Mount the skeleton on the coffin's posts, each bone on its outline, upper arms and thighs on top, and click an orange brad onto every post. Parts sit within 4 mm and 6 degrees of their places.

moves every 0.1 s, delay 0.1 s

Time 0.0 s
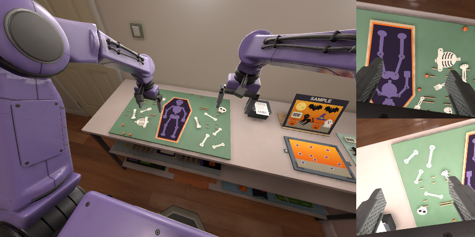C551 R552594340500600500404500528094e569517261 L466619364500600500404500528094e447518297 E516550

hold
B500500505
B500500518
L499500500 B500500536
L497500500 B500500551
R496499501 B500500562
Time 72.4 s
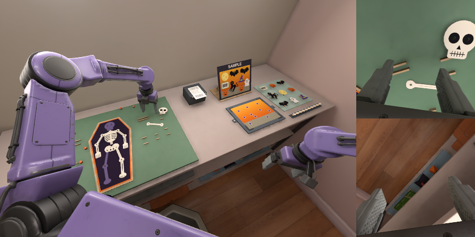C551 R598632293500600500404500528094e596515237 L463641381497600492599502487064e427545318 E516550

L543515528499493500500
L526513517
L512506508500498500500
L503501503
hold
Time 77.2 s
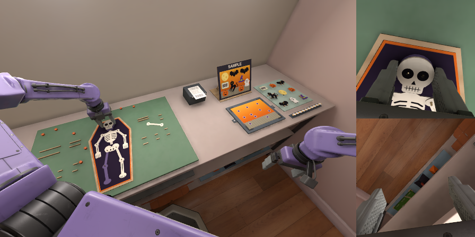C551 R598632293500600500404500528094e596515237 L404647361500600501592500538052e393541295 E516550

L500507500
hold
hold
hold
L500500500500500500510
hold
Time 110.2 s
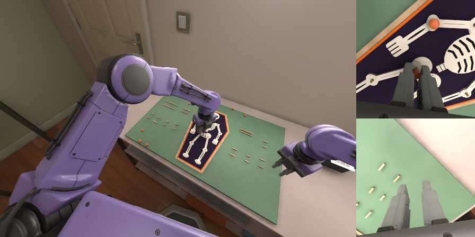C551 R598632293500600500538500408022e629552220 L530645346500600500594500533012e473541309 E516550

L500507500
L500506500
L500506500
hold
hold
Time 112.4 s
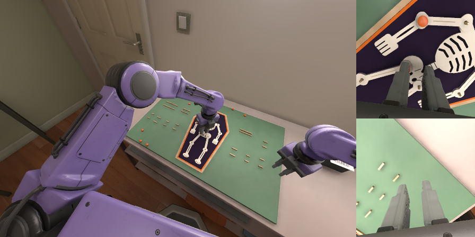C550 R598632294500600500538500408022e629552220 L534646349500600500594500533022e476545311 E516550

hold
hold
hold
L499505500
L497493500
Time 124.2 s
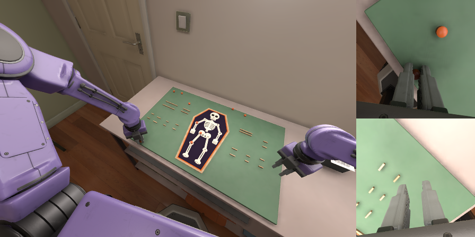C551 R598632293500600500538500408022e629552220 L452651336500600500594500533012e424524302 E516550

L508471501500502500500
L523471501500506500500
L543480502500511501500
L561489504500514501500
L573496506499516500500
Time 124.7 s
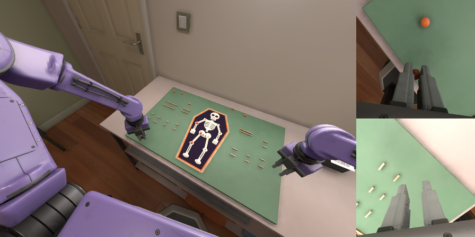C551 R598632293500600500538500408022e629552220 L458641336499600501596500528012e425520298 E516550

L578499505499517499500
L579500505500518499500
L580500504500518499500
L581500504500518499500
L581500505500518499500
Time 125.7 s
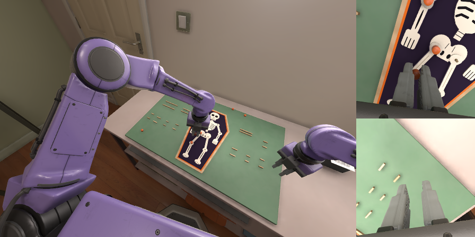C551 R598632293500600500538500408022e629551219 L525641340498600500597501476012e464537311 E516550

L532512503501508499500
L518509502
hold
L502502501
hold
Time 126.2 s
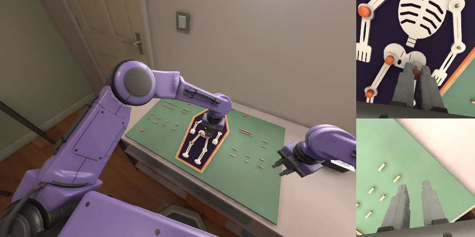C551 R598632293500600500538500408022e629552219 L539645341500600500594501465012e474546312 E516550

hold
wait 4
L499499501
hold
hold
L500500500
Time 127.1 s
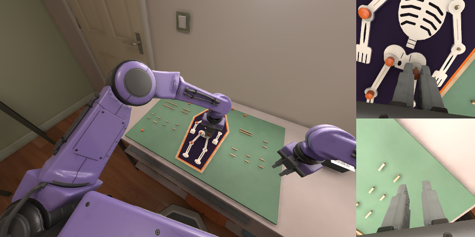C551 R598632293500600500538500408022e629552219 L539645342500600501594500465012e474546312 E516550

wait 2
L500502499
L500504499499501500500
L500506499
L500507500
L500507500
L499506500
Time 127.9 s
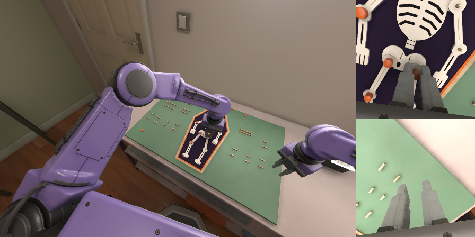C551 R598632293500600500538500408022e629552219 L539646341500600500593500464012e474547312 E516550

hold
hold
hold
L500500500500500500510
hold
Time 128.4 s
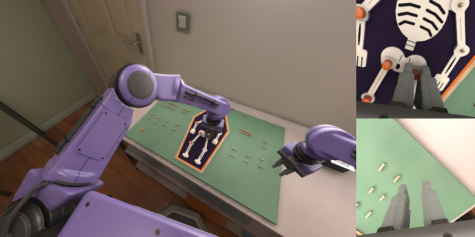C551 R598632293500600500538500408022e629552220 L539648341500600500593500464012e474548313 E516550

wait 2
L500499500
L500493500
L501487500
L506487497
L511493494
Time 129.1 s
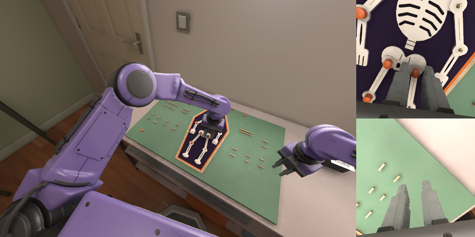C551 R598632293500600500538500408022e629552219 L539646341500600500593500464022e474547312 E516550

L511501495
L507506497
L502510499
L500513500
L499515500
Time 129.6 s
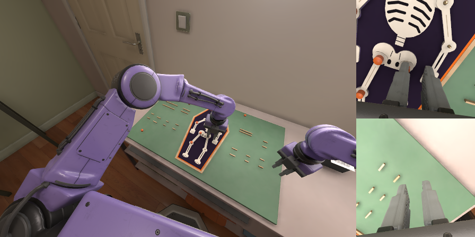C551 R598632293500600500538500408022e629552220 L542646340500600500593500464022e476548311 E516550

L499518500
L499519500
hold
hold
L499505500
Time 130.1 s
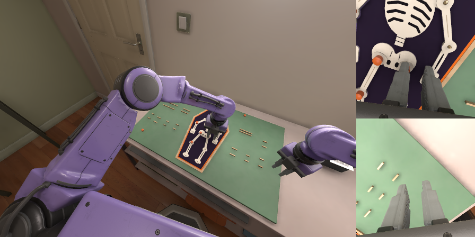C550 R598632294500600500538500408022e629552221 L543646341499600501593501464022e478549313 E516550

L497492500
L486484502
L470479504
L450483506
L436491508
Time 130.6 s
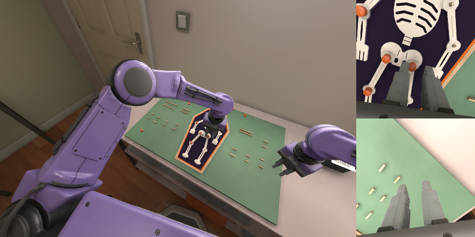C551 R598632293499600500538500408022e629551219 L538642340499600500593501464022e472544311 E516550

L429497510
L426500511
L426500510
L425500509
L425500509
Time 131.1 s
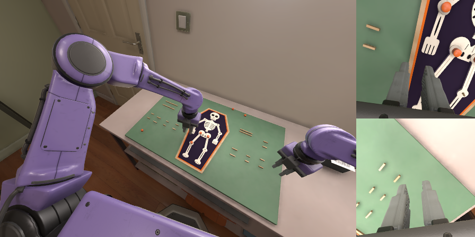C551 R598632293500600500538500408022e629552219 L509640345500600500593500464022e450534313 E516550

L425500510
L425500511
L425501511
L425502510
L426504510
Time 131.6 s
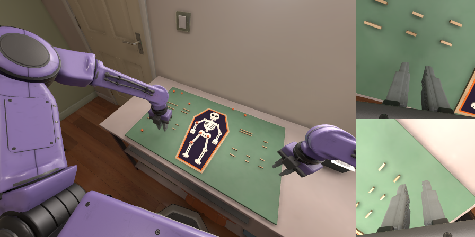C551 R598632293500600500538500408022e629552219 L477640349501600500593499464022e426532309 E516550

L435510508
L448515507
L468513505
L484507503
hold
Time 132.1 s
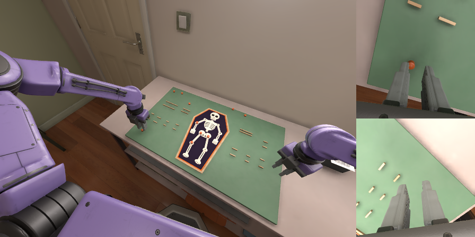C551 R598632293500600500538500408022e629552219 L452644352501600499593499464022e409536304 E516550

hold
L500500500
L500502500
L501508500
L501515500
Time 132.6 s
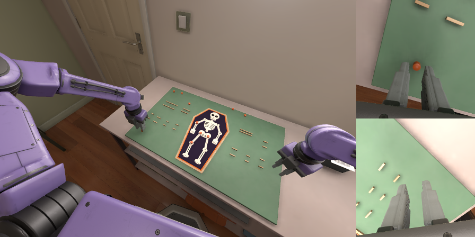C551 R598632293500600500538500408022e629552220 L451645353500600500593500464022e408536304 E516550

L501517500
L501515500
L500509500
hold
L500501500
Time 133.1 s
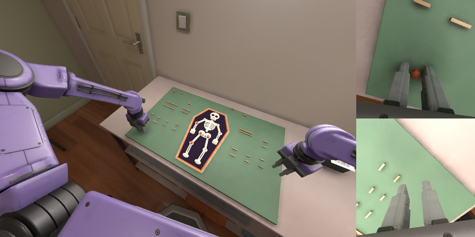C551 R598632293500600500538500408022e629552219 L451651353500600499593500464022e410539307 E516550

hold
hold
L500501500500500500478
hold
hold
hold
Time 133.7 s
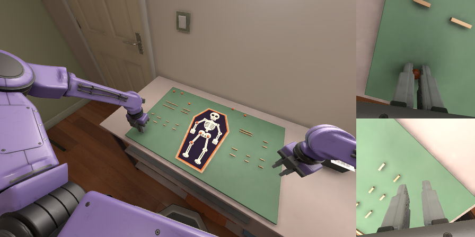C551 R598632293500600500538500408022e629552220 L451651353500600500593500464011e410539307 E516550

L500493500
L500480500
L508471498
L521471492500501500500
L540479485500502500500
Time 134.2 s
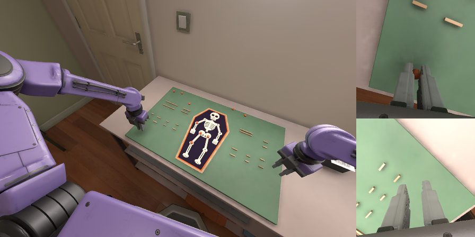C551 R598632293500600500538500408022e629552219 L452644352500600500593500464011e409536305 E516550

L557489480500503500500
L568496476500504500500
L573499474500504500500
L574500472500505500500
L575500472500504499500
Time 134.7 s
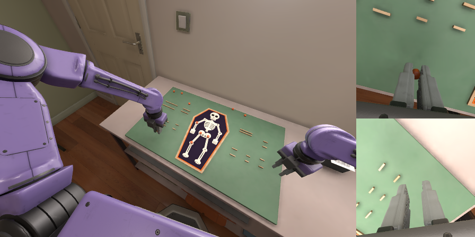C551 R598632293500600500538500408022e629551219 L478640343499600500591501459011e424530307 E516550

L575500473500504499500
L575500473499504499500
L575501473500505499500
L575501473500505499500
L570504475500504499500
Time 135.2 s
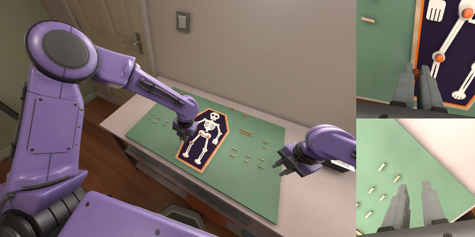C551 R598632293500600500538500408022e629551219 L510640332499600500588501453011e449530309 E516550

L561508478500503499500
L546511483500502499500
L530511490500502499500
L517509495
hold
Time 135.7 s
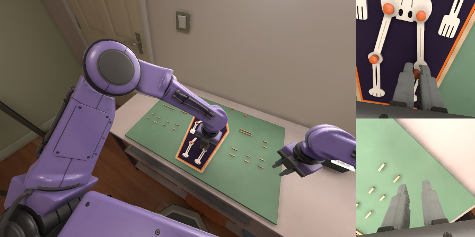C551 R598632293500600500538500408022e629551220 L531644324499600500586501450011e468535308 E516550

hold
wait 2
L500502500
L500504500500501500500
L500506500
L500507500
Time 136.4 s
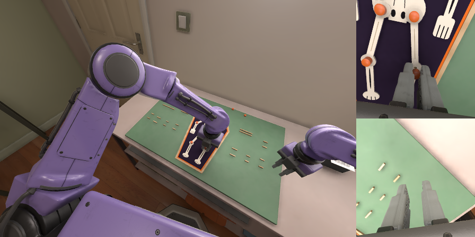C551 R598632293500600500538500408022e629552219 L533645323500600500586500449011e470537308 E516550

L499507500
L499506500
hold
hold
L500500500
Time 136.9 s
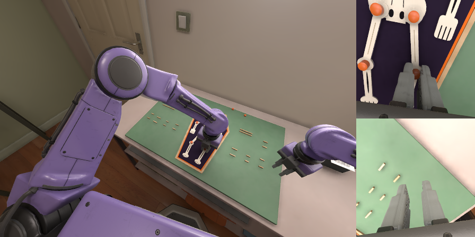C551 R598632293500600500538500408022e629552219 L533648323500600500586500449011e471538309 E516550

hold
hold
L500500500500500500510
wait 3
L500496500
L500489500
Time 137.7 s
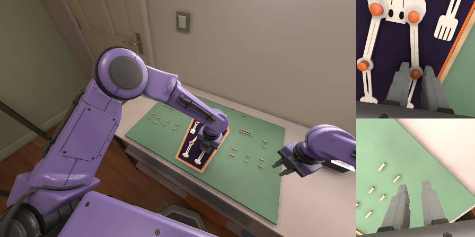C551 R598632293500600500538500408022e629552219 L533648323500600500586500449021e471538309 E516550

L503486498
L509490494
L511497493
L508504495
L504508498
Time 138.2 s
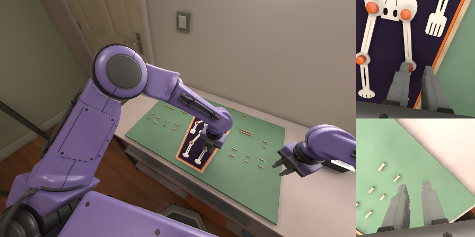C551 R598632293500600500538500408022e629552220 L536645322500600500586500449021e472537307 E516550

L501511500
L500512500
L499516500
L499517500
L499517500
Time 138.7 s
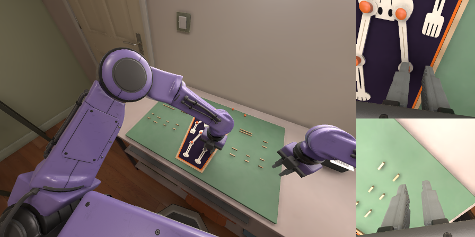C550 R598632294500600500538500408022e630552221 L537646322500600501586501449022e474538308 E516550

hold
hold
L499504500498500499500
L497492501
L488488502
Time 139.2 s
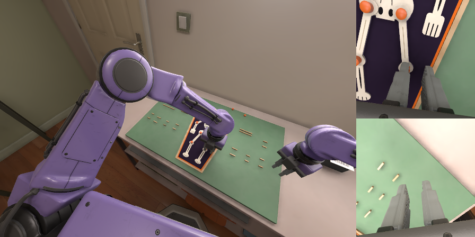C550 R598632293500600500538500408022e629552220 L536646322499600501586502449021e474538308 E516550

L476485504
L462485505
L454486507
L455488508
L462490507
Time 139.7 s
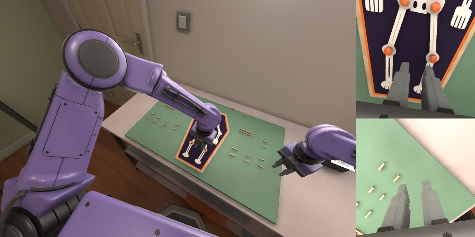C551 R598632293500600500538500408022e629552220 L523640324500600500586500449021e463532308 E516550

L475493504
hold
L496499500
hold
hold
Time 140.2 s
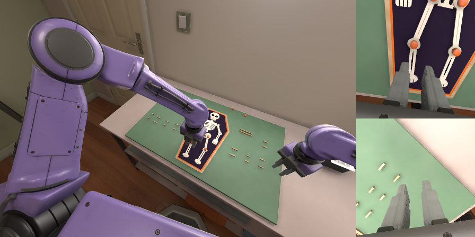C551 R598632293500600500538500408022e629552219 L515638325500600500586500449021e454528307 E516550

hold
B500500495
B500500486
B500500475
B500500465
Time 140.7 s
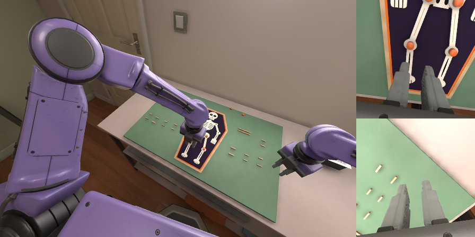C551 R598632293500600500538500408022e629551221 L515638325500600500586500449021e453528307 E516550

R501500499 L502500499 B500500455
R501500499 B500500446
B500500439
R501500499500501500500 B500500433
R500500499 B500500428
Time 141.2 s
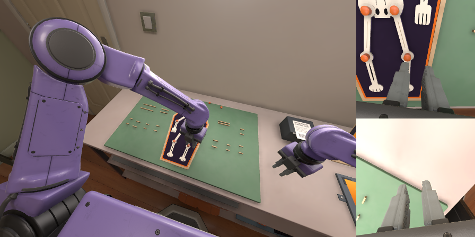C551 R598632293500600500538500408022e629552222 L515638325500600500586500449021e452528306 E516550

R500500499 B500500423
B500500420
B500500419
B500500419
L500500500 B500500419
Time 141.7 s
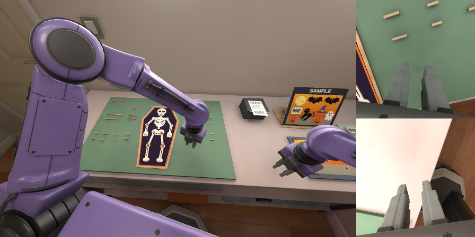C551 R598632293500600500537500407022e629552223 L515638325500600500586500449021e451528306 E516550

B500500421
B500500426
B500500431
B500500437
B500500445
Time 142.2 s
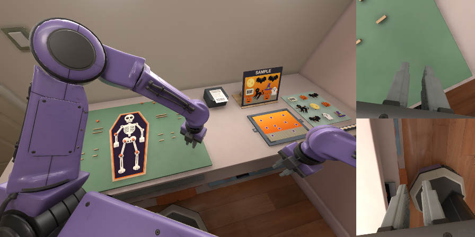C551 R598632293500600500537500407022e629552222 L515638325500600500586500449021e452528306 E516550

B500500453
B500500462
R499500501 B500500472
L499500500 B500500482
R498500501 L498500501
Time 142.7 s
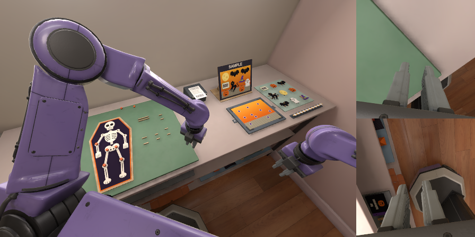C551 R598632293500600500537500407022e629552219 L515638325500600500586500449021e454528307 E516550

hold
hold
R500500500500499500500
hold
hold
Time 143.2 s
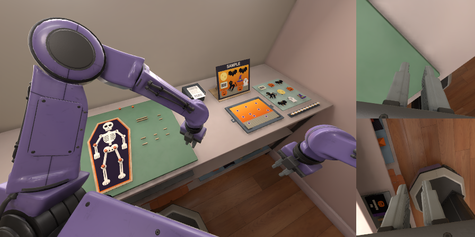C551 R598632293500600500538500407022e629551219 L515638325500600500586500449021e454528307 E516550

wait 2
E507499
E528497
E554494
E572491
E567492
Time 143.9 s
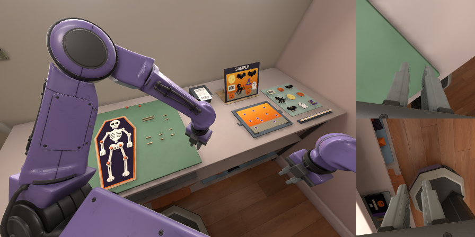C550 R603632284500600500529500404022e627552207 L524638323500600500581500441021e461528311 E522550

E544494
hold
hold
hold
hold
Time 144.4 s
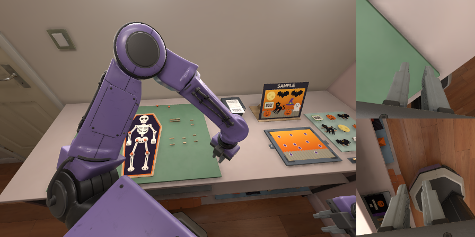C548 R613633258500600500506500400022e619552178 L544639315500600500565500424021e481529318 E535548

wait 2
L492500509500489500500
L484500520500477500500
L474500533500462500500
L468501540500453500500
L464501545500447500500
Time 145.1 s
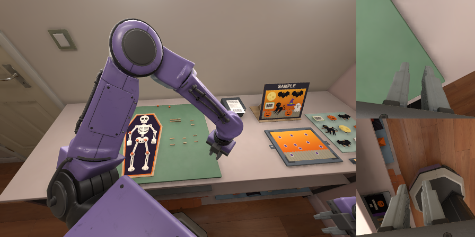C548 R613633258499600500506500400022e618552178 L540639320500600500580500440021e478527317 E535548

L463501546500445500500
L463501547500445500500
L463501547500445501500
L463501547500445501500
L463501547501445501500
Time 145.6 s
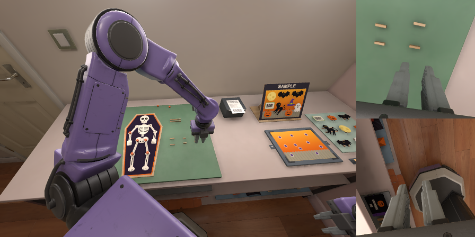C548 R613633258500600500506500400022e618552178 L524640340501600499598500518021e471524317 E535548

L463501546501445501500
L463500547501445501500
L463500547500446500500
L462501547500446500500
L462501547500445500500
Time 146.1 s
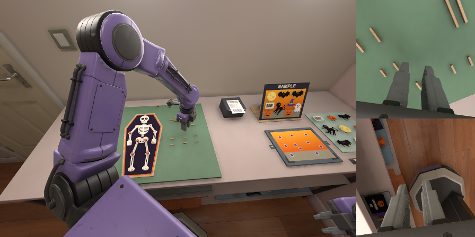C548 R613633258500600500506500400022e618552178 L508640361500600500553500585021e469524318 E535548

L462501546500445501500
L463501546501445501500
L463501546501446501500
L464501547501445500500
L463501547500445500500
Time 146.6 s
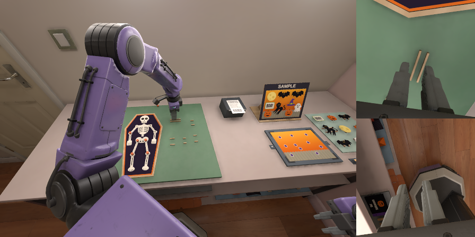C548 R613633258500600500506500400022e618552178 L492640381500600500473500596021e469529323 E535548

L463501547500445500500
L463501547500445500500
L463503546501445501500
L464506545501446501500
L469511539501452501500
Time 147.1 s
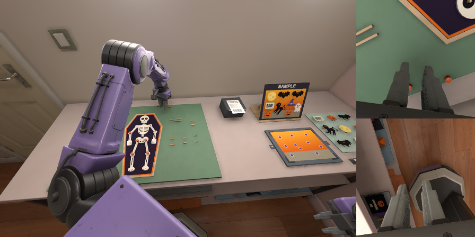C548 R613633258500600500506500400022e618552178 L476641401500600499411501545021e468540331 E535548

L475515531501460500500
L484512519500475500500
L492506509500487500500
L498501502
hold
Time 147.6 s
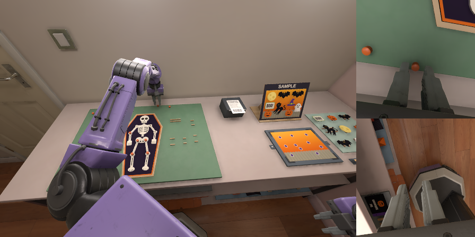C548 R613633258500600500506500400022e619552178 L466645413500600499400500493021e466554338 E535548

hold
hold
hold
hold
L501500499
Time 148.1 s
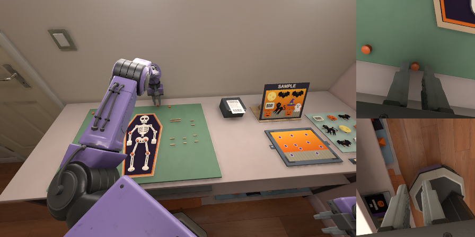C548 R613633258500600500506500400022e619552178 L466646413500600500400500492021e466554338 E535548

hold
hold
hold
L500508500
L500515501
L499519501
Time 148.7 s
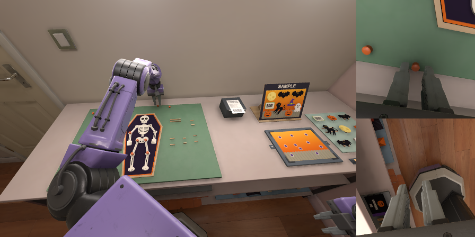C548 R613633258500600500506500400022e618552178 L466646413500600500400500492021e466554338 E535548

L500516501
hold
L500504500501501500500
hold
hold
